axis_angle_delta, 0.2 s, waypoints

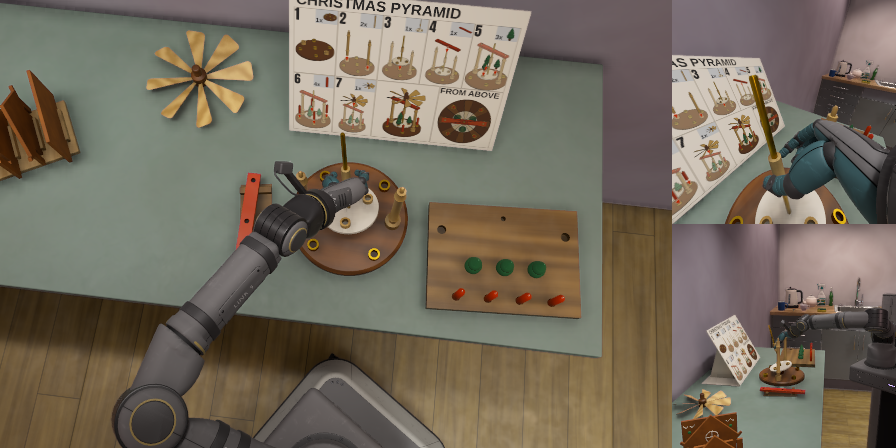R 362 -407 170, 43 -45 -78, -70 -72 3, 18, tips 12 18 105, 13 61 105, 6 37 63. Base. Camera 124 -114 1192, 18 -20 -96, -76 -65 -1

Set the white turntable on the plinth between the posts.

position: 0.0 0.0 0.0; gripper: 1.0; thumb: 0.0 0.6 0.0; index: 0.0 -0.4 0.0; middle: 0.0 0.0 0.0
base: 0.0 -0.1 0.0
